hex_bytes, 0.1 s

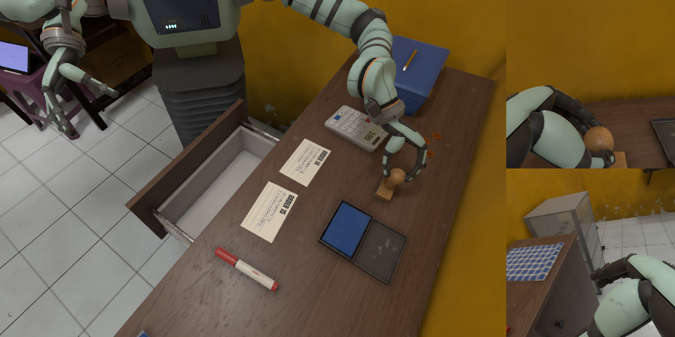R -302 304 336, 67 56 -48, -67 19 -71, 81, tips 13 -10 103, 18 89 104, 3 90 105. L 284 447 279, -15 79 -59, -97 0 25, 25, tips 13 -19 104, 18 -56 105, 4 -57 105. Camera 1313, -3 83 56, 100 4 0

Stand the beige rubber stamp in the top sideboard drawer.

8008008008008008000008008008008008008008008008008377FE7BC800800800E178008008007F680E7FE800800800
